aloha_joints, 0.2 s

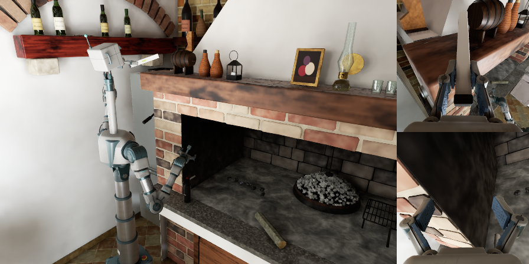R joints 0 20 11 138 -121 56 4, 459 -202 397, 82 57 -7, 51 -78 -37, 96. L joints 153 32 -50 77 -90 95 37, 252 138 1040, 85 -51 -12, -51 -86 0, 21. Torso joints 569. Base. Camera -681 -1623 1177, 62 72 -32, 76 -65 0
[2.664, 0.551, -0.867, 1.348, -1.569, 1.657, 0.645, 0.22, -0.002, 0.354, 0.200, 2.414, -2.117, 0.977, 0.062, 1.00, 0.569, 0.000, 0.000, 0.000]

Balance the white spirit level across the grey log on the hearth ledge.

[2.665, 0.550, -0.867, 1.349, -1.570, 1.656, 0.647, 0.00, -0.004, 0.355, 0.202, 2.416, -2.115, 0.976, 0.061, 1.00, 0.569, -0.001, -0.003, 0.000]
